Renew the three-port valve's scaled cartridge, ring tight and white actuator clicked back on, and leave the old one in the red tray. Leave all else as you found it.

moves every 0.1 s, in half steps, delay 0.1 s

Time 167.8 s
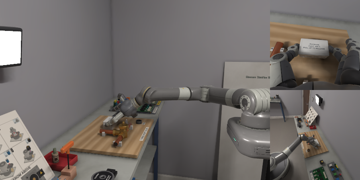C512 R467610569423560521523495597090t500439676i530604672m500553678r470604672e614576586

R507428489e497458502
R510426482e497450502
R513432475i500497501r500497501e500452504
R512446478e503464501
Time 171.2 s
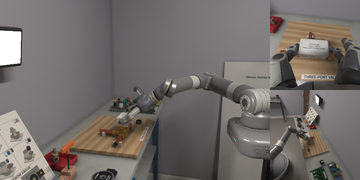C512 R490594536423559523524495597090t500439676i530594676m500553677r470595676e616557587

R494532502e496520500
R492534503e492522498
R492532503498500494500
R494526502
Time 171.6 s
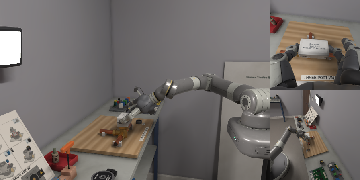C512 R490594536422558523524495597090t500439676i530594676m500553677r470595676e616558587

R496518500
R497510499
R497502499
R498498501
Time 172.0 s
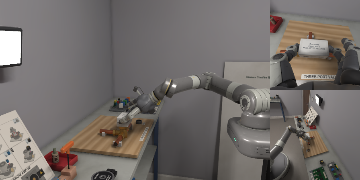C512 R490594536423560523524495597090t500439676i530594676m500552677r470595676e616557587

R498496501
hold
R499494498
hold
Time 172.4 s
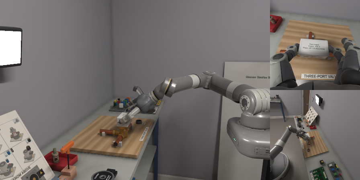C512 R490593536424561523524495597090t500439676i530594676m500552677r470595676e616555587

hold
R498500501t500518499m500473496e501514502
R498506501t500501500m500499500e501514502
Rt500499500m500501500e501510502
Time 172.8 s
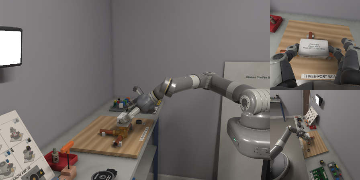C512 R490594536423560523524495597091t500439676i530594676m500553677r470595676e616556587

R497500499t500497500m500502500
R500486500t500497500m500503500
R502466499t500490501i500509496m500511501r500509496
R506440498t500483500i500517491m500521500r500519490e508460497
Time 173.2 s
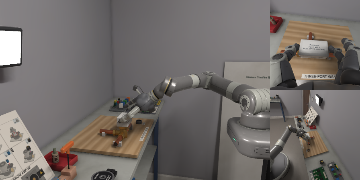C512 R490591536423560522524495597097t500436676i530594676m500556677r470595676e616556587

R514422496t500486500i500517491m500516500r500520489e515450498
R525418494t500492500i500516490r500516489e520444494
R529422493t500500499i500515489m500501500r500512491e525446494
R525440494t500503499i500512490r500510492e521460496
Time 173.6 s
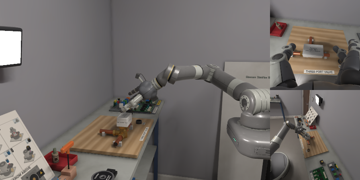C512 R494573535423560522524495597128t500422676i530616664m500573678r470617663e620542585

R516462495
R508480497t500502500r500503497
R503492501i500502498
Rr500501499
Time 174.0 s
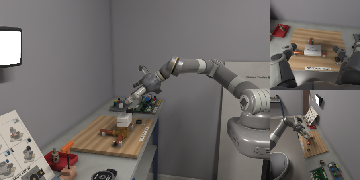C512 R497567534423560522524495597125t500425676i530624657m500573678r470622659e622538585

Rr500504497
hold
Rr500502498
hold
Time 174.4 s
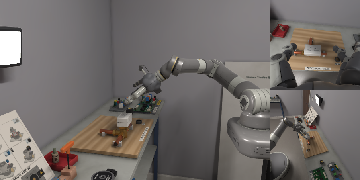C512 R497567534423560522524495597125t500424676i530624657m500573678r470625657e622538585

hold
hold
hold
hold
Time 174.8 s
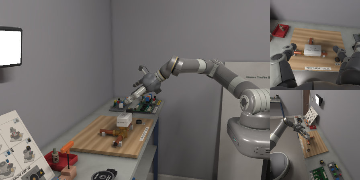C512 R497567534423560522524495597125t500424676i530624657m500573678r470625657e622538585

hold
hold
hold
hold
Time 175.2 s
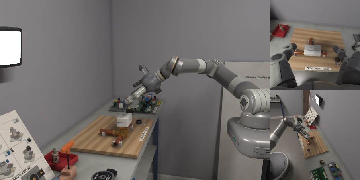C512 R497567534423560522524495597125t500424676i530624657m500573678r470625657e622538585

done
